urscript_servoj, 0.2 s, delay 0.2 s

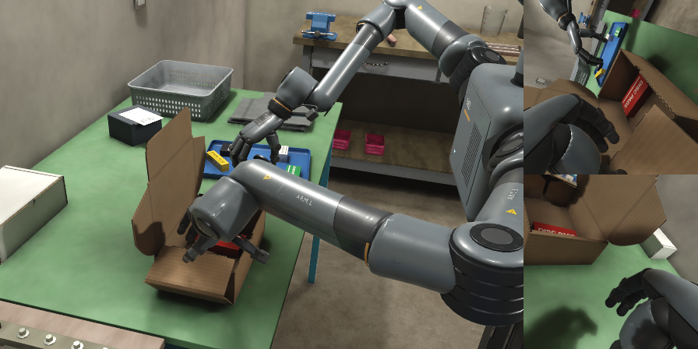R joints 105 75 -123 122 60 -23 52, 568 -145 947, 0 0 -100, 82 57 0, 68, tips 17 5 123, 27 88 125, 6 89 125, -16 88 121. L joints 49 84 -50 107 118 -41 -77, 611 248 978, 50 -7 -86, -2 100 -9, 31, tips 17 -23 123, 26 -71 125, 6 -70 124, -15 -70 121. Torso joints 644. Base. Camera 380 963 1548, 14 -86 -49, -98 -18 5
servoj([1.8354, 1.3079, -2.1428, 2.1225, 1.0512, -0.4067, 0.9084]) # right
rq_move(76) # right
set_thumb([0.017, 0.005, 0.123]) # right
set_index([0.027, 0.088, 0.125]) # right
set_middle([0.006, 0.089, 0.125]) # right
set_ring([-0.016, 0.088, 0.121]) # right
servoj([0.8471, 1.4627, -0.8690, 1.8705, 2.0533, -0.7148, -1.3434]) # left
rq_move(172) # left
set_thumb([0.017, -0.023, 0.123]) # left
set_index([0.026, -0.071, 0.125]) # left
set_middle([0.006, -0.070, 0.124]) # left
set_ring([-0.015, -0.070, 0.121]) # left
set_torso([0.644])
set_base([0.000, 0.000, 0.0000])

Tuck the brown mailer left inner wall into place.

servoj([1.6161, 1.3304, -2.0673, 2.0965, 0.7222, -0.4701, 1.2155]) # right
rq_move(75) # right
set_thumb([0.017, 0.004, 0.123]) # right
set_ring([-0.017, 0.088, 0.121]) # right
servoj([0.8129, 1.3784, -0.8888, 1.7804, 2.0808, -0.7258, -1.5340]) # left
rq_move(171) # left
set_ring([-0.014, -0.070, 0.121]) # left
set_torso([0.643])
